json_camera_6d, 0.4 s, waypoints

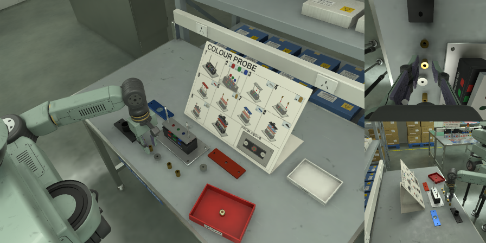R -118 83 1038, 11 69 72, 75 -53 40, 28. Base. Camera 820, -11 -69 -72
{"arm": {"position": [-0.118, 0.083, 1.038], "rotation": [-0.656, -0.489, 0.576, 0.747, -0.534, 0.397], "gripper": 0.028}, "base": [0.000, 0.000, 0.000]}

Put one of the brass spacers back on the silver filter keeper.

{"arm": {"position": [-0.117, 0.091, 1.046], "rotation": [-0.656, -0.489, 0.575, 0.746, -0.536, 0.395], "gripper": 0.028}, "base": [0.000, 0.000, 0.000]}
